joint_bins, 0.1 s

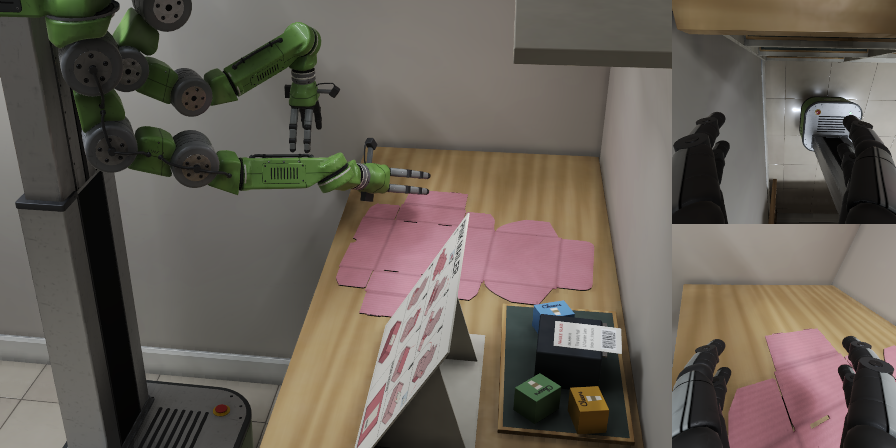R joints -28 4 52 26 65 -39 21, 615 213 930, 48 76 -44, 88 -42 22, 126, tips 18 -74 147, 18 74 147, -18 74 147, -18 -74 147. L joints 36 -39 85 66 58 -145 112, 354 395 958, 0 0 -100, 0 -100 0, 126, tips 18 74 147, 18 -74 147, -18 -74 147, -18 74 147. Torso joints 770. Base. Camera 863 -1796 1931, -17 86 -48, 98 18 -3

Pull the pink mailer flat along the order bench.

130 139 123 125 117 106 109 255 128 128 128 128 128 128 128 128 128 128 128 128 128 128 128 128 128 128 128 255 128 128 128 128 128 128 128 128 128 128 128 128 128 128 128 128
